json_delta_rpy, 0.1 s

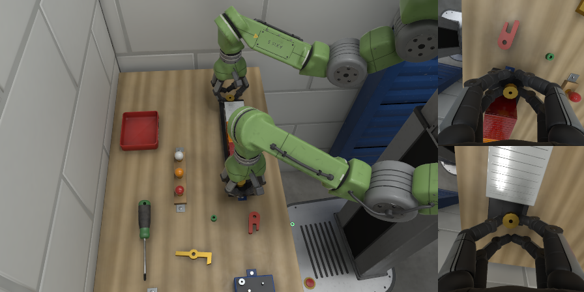R 421 -337 68, 0 0 -100, 99 14 0, 21, tips 18 -18 146, 18 19 146, -18 6 142, -18 -6 142. L 442 -13 68, 0 0 -100, 99 13 0, 7, tips 18 13 145, 18 -9 144, -18 -19 146, -18 18 147. Base. Camera 582 393 881, -10 -55 -83, -99 16 2

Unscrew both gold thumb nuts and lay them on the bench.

{"right": {"position": {"x": 0.0, "y": 0.1, "z": 4.4}, "grip": 0.05}, "left": {"position": {"x": -0.1, "y": -0.4, "z": 4.6}, "grip": 0.00}}
